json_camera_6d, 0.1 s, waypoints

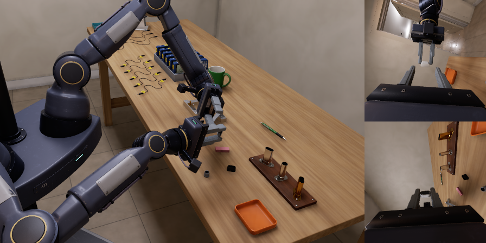R 102 32 925, 81 -13 57, -25 81 53, 27. L 97 -7 981, 13 58 -81, -25 81 54, 52. Camera 733, 4 -84 -54
{"right": {"position": [0.102, 0.032, 0.925], "rotation": [0.536, 0.569, -0.624, -0.245, 0.812, 0.529], "gripper": 0.027}, "left": {"position": [0.097, -0.007, 0.981], "rotation": [-0.959, -0.135, -0.248, -0.252, 0.806, 0.535], "gripper": 0.052}}

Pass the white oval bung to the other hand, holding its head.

{"right": {"position": [0.102, 0.032, 0.925], "rotation": [0.539, 0.563, -0.626, -0.247, 0.816, 0.522], "gripper": 0.000}, "left": {"position": [0.098, -0.008, 0.981], "rotation": [-0.959, -0.135, -0.248, -0.252, 0.806, 0.535], "gripper": 0.052}}
